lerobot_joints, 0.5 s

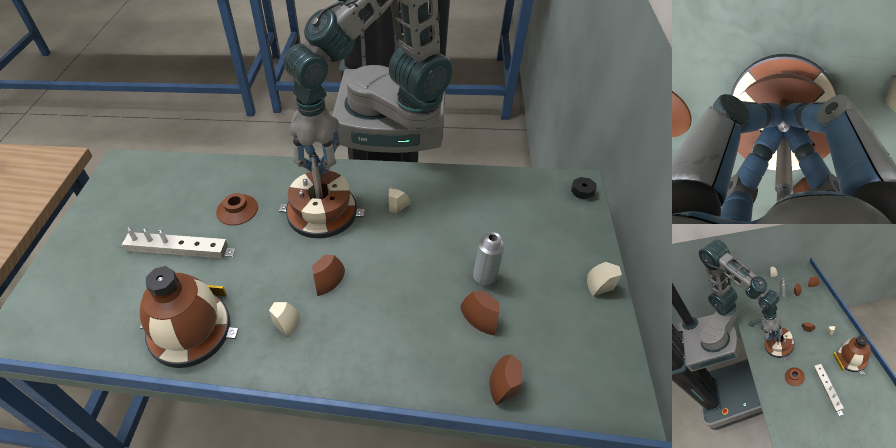R joints -51 100 0 125 0 55 -95, 356 -92 969, 0 0 -100, 70 71 0, 7, tips 0 -13 157, 12 0 157, 0 13 157, -13 0 156. Torso joints 592. Base. Camera 1253 166 1785, -65 -17 -74, -16 98 -9
{"j1.pos": -51.1, "j2.pos": 100.1, "j3.pos": 0.2, "j4.pos": 125.0, "j5.pos": 0.2, "j6.pos": 54.6, "j7.pos": -94.8, "grip.pos": 4, "thumb_x.pos": 0.0, "thumb_y.pos": -12.5, "thumb_z.pos": 156.7, "index_x.pos": 12.3, "index_y.pos": 0.0, "index_z.pos": 156.9, "middle_x.pos": 0.0, "middle_y.pos": 13.1, "middle_z.pos": 157.0, "ring_x.pos": -13.3, "ring_y.pos": 0.0, "ring_z.pos": 156.3, "t1.pos": 592.3, "forward.pos": 0.0, "left.pos": 0.0, "turn_left.pos": 0.0}

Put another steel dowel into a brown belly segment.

{"j1.pos": -51.1, "j2.pos": 100.1, "j3.pos": 1.5, "j4.pos": 126.3, "j5.pos": 0.2, "j6.pos": 51.9, "j7.pos": -94.7, "grip.pos": 0, "thumb_x.pos": 0.0, "thumb_y.pos": -4.4, "thumb_z.pos": 152.5, "index_x.pos": -1.9, "index_y.pos": 0.0, "index_z.pos": 149.1, "middle_x.pos": 0.0, "middle_y.pos": -1.1, "middle_z.pos": 149.0, "ring_x.pos": -0.3, "ring_y.pos": 0.0, "ring_z.pos": 148.7, "t1.pos": 592.4, "forward.pos": 0.0, "left.pos": 0.0, "turn_left.pos": 0.0}
